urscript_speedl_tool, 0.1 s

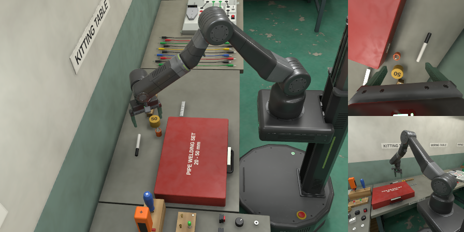R -213 1085 1025, 0 100 0, -93 0 -37, 105. Base. Camera 1191, -7 72 69, 100 9 0

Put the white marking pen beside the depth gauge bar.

speedl(in_tool([0.071, 0.124, 0.026, 0.04, -0.03, 0.73]), a=5)
rq_move(11)
set_base([0.000, 0.000, 0.00])
